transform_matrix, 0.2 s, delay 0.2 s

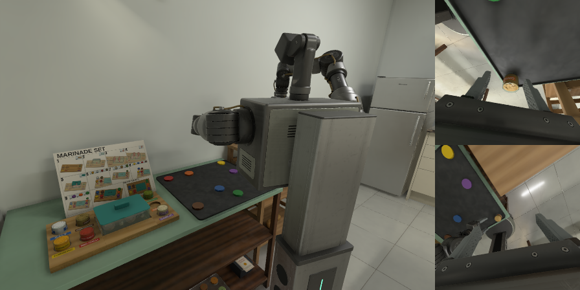R 561 -280 1178, 0 0 -100, 0 -100 0, 110. L 430 -104 864, -11 -37 -92, 97 -26 -1, 66. Base. Camera -564 490 1402, 90 -31 -30, -31 -95 3
right matrix: 1.000 0.000 -0.001 0.561 0.000 -1.000 0.000 -0.280 -0.001 0.000 -1.000 1.178; gripper: 0.110
left matrix: 0.233 0.967 -0.106 0.430 0.892 -0.256 -0.371 -0.104 -0.386 -0.008 -0.922 0.864; gripper: 0.066
base: 0.000 0.000 0.000

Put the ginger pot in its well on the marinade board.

right matrix: 1.000 0.000 0.000 0.561 0.000 -1.000 0.001 -0.280 0.000 -0.001 -1.000 1.178
left matrix: 0.232 0.966 -0.112 0.431 0.872 -0.258 -0.417 -0.182 -0.432 -0.001 -0.902 0.863
